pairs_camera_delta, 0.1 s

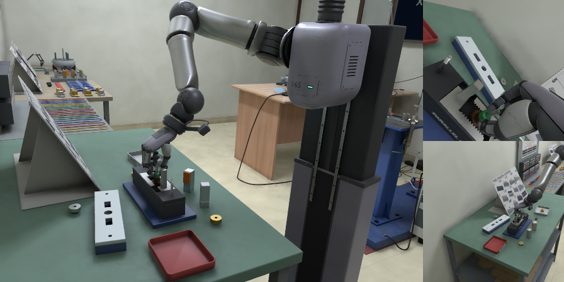R -140 80 870, -5 95 30, -86 11 -49, 6, tips 12 27 105, 13 54 105, 5 37 63, -8 34 55. Base. Camera 436, 5 -95 -31

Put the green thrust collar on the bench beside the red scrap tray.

position x=+0 y=+0 z=+0 grip=-3 thumb thumb_x=+0 thumb_y=+1 thumb_z=-1 index index_x=+1 index_y=-4 index_z=+0 middle middle_x=+0 middle_y=+0 middle_z=+1 ring ring_x=+0 ring_y=+0 ring_z=+0 | base forward=+0 left=+0 turn_left=+0.0
